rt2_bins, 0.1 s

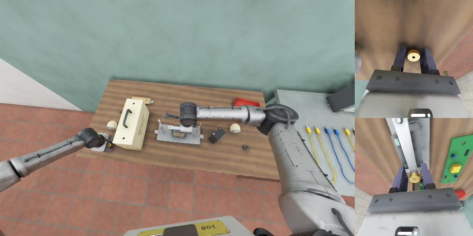R 424 -75 134, 0 0 -100, 98 -22 0, 33. L 408 389 15, 0 0 -100, -98 22 0, 36. Base. Head -7 66. Camera 219 -7 738, 41 -5 -91, -11 -99 0

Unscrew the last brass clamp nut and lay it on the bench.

0 128 121 128 128 128 128 164 128 128 128 128 128 128 158 128 128 128 128 128
